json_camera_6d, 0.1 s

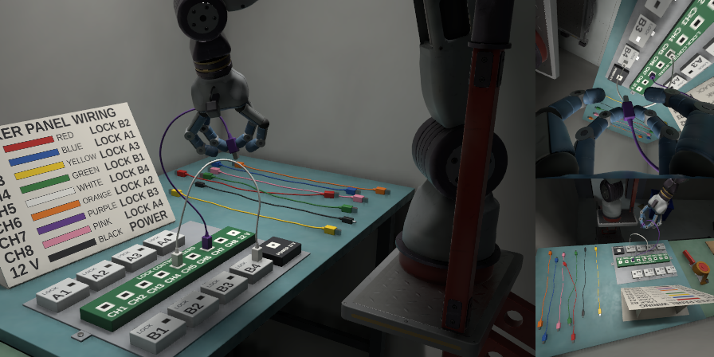R -59 -53 1059, 17 80 57, -98 13 12, 47, tips 18 -31 131, 18 32 130, -18 18 146, -18 -8 142. Base. Camera 533, 1 -95 -31
{"arm": {"position": [-0.059, -0.053, 1.059], "rotation": [-0.020, 0.583, -0.812, -0.985, 0.130, 0.117], "gripper": 0.047, "thumb": [0.018, -0.031, 0.131], "index": [0.018, 0.032, 0.130], "middle": [-0.018, 0.018, 0.146], "ring": [-0.018, -0.008, 0.142]}, "base": [0.000, 0.000, 0.000]}

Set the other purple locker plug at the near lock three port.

{"arm": {"position": [-0.065, 0.004, 1.047], "rotation": [-0.223, 0.662, -0.716, -0.968, -0.064, 0.242], "gripper": 0.047, "thumb": [0.018, -0.031, 0.131], "index": [0.018, 0.032, 0.130], "middle": [-0.018, 0.005, 0.142], "ring": [-0.018, 0.004, 0.136]}, "base": [0.000, 0.000, 0.000]}
